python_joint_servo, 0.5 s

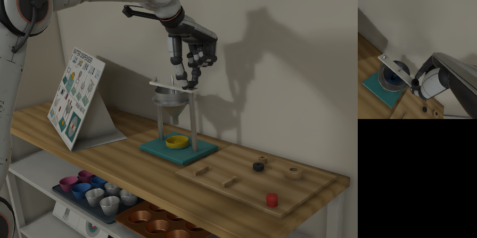R joints -37 22 75 -20 53 -5, 631 438 233, 1 0 -100, 86 51 1, 13, tips 21 43 177, 22 90 178, 9 63 99, -14 59 89, -30 57 80. Torso joints 490. Camera 171 -675 539, 33 88 -33, 92 -37 -8
arm.servo_j([-0.646, 0.381, 1.309, -0.343, 0.932, -0.095])
arm.gripper.move(0.013)
arm.move_thumb(0.021, 0.043, 0.177)
arm.move_index(0.022, 0.090, 0.178)
arm.move_middle(0.009, 0.063, 0.099)
arm.move_ring(-0.014, 0.059, 0.089)
arm.move_little(-0.030, 0.057, 0.080)
torso.move(0.490)

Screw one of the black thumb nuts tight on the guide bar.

arm.servo_j([-0.647, 0.382, 1.306, -0.346, 0.937, -0.095])
arm.gripper.move(0.005)
arm.move_thumb(0.000, 0.049, 0.177)
arm.move_index(0.042, 0.084, 0.178)
arm.move_little(-0.030, 0.058, 0.080)
